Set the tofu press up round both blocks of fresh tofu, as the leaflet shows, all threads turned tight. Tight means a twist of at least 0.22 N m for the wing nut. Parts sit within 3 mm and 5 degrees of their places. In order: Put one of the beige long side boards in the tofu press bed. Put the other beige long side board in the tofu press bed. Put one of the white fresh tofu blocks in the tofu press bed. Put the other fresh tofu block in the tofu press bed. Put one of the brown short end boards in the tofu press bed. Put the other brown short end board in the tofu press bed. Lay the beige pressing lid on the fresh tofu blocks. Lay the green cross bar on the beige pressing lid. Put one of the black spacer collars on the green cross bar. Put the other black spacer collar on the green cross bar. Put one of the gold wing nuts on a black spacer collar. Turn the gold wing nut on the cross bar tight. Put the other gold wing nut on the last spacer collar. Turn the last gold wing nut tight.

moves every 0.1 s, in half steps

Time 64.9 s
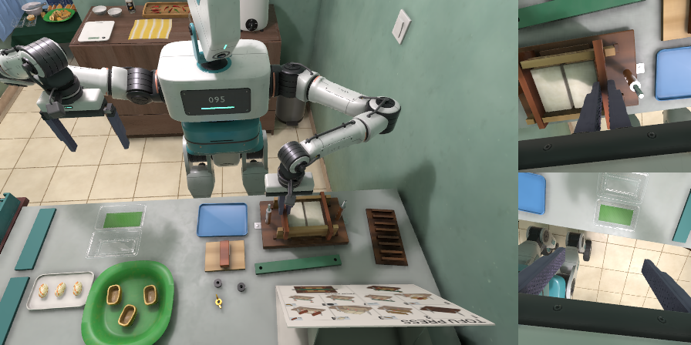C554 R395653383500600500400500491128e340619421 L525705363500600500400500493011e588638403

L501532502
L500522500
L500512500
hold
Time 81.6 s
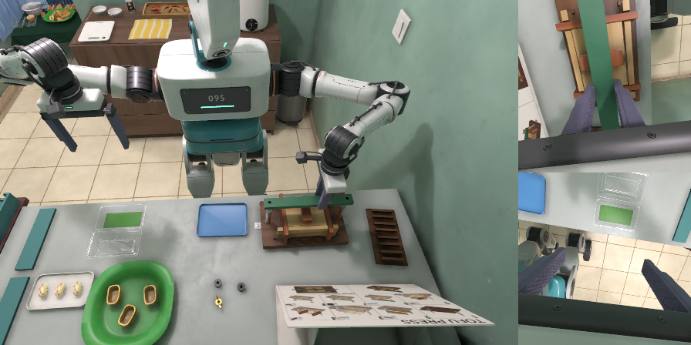C554 R395653383500600500400500491128e340618421 L551692365500600500492500600031e599637421

L498512501
hold
hold
hold
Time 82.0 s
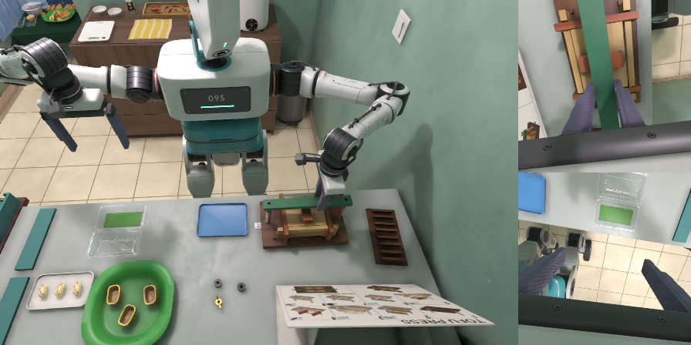C554 R395653383500600500400500491128e340618421 L551694365500600500493500600031e600638421

L500508500
L500518500
L502526499
L502526499
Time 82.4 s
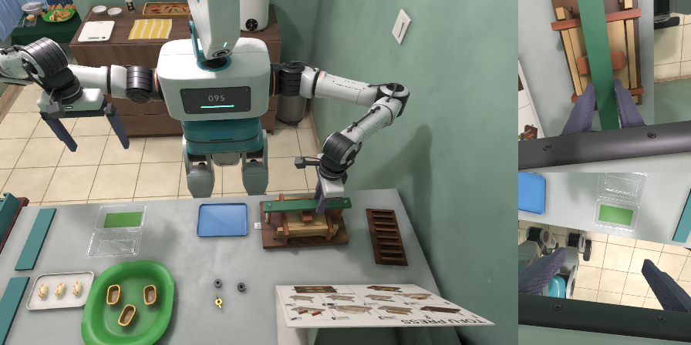C554 R395653383500600500400500491128e340618421 L551698365500600500492500600031e600639421

L500524500
L500518500
hold
hold
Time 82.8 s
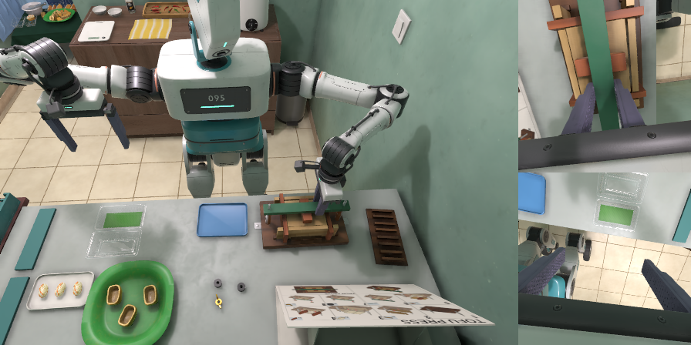C554 R395653383500600500400500491128e340618421 L551701365500600500492500600031e600641421

L500500500
hold
L500500500500500500510
hold
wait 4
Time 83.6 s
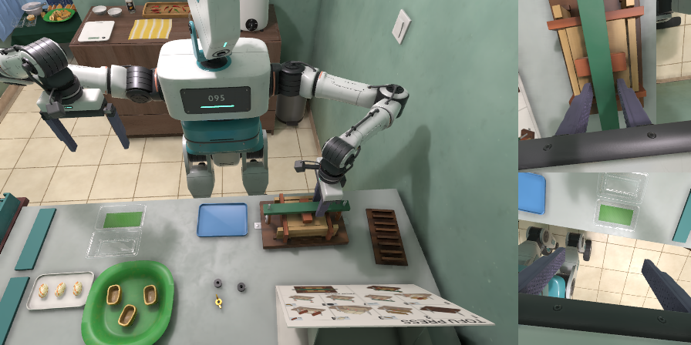C554 R395653383500600500400500491128e340618421 L551701365500600500492500600041e600641421

L498496501
L499476503
L495450504
L486430513
